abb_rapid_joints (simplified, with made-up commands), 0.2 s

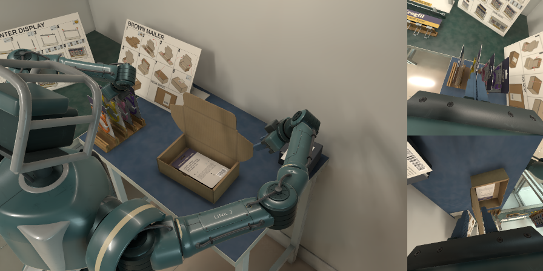R joints 89 36 -95 56 130 -73 -78, 601 -185 230, 1 63 -78, -100 0 -1, 29. L joints 102 49 -114 99 65 -102 -44, 490 386 228, 8 65 -75, 100 -7 5, 0. Torso joints 451. Base. Camera -162 -605 1158, 53 45 -72, 62 -79 -4
T_ROB_R: MoveAbsJ [88.6,36.2,-94.6,55.7,130.1,-73.5,-78.4], v10, fine, tool0;
T_ROB_R: g_MoveTo 29.2;
T_ROB_L: MoveAbsJ [102.1,49.0,-113.9,99.2,64.9,-102.2,-44.2], v10, fine, tool0;
T_ROB_L: g_MoveTo 0.2;
Set_torso [450.7];
Set_base [0.0,0.0,0.0];

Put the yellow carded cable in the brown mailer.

T_ROB_R: MoveAbsJ [88.6,36.3,-94.6,55.9,130.1,-73.4,-78.3], v10, fine, tool0;
T_ROB_L: MoveAbsJ [103.6,51.5,-108.4,100.6,72.1,-100.5,-46.2], v150, fine, tool0;
T_ROB_L: g_MoveTo 0.0;
Set_base [-0.1,0.0,0.0];
